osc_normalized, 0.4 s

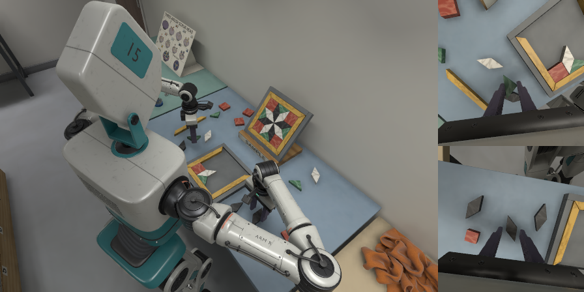R 279 -327 50, 0 0 -100, 33 94 0, 48. L 437 111 70, 0 1 -100, -75 -66 0, 33. Camera -171 -483 927, 54 40 -74, 57 -82 -2

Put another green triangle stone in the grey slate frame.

[-0.002, -0.002, -0.017, 0.000, 0.000, 0.000, 0.24, -0.211, -0.528, -0.016, -0.007, -0.005, 0.538, 0.56]
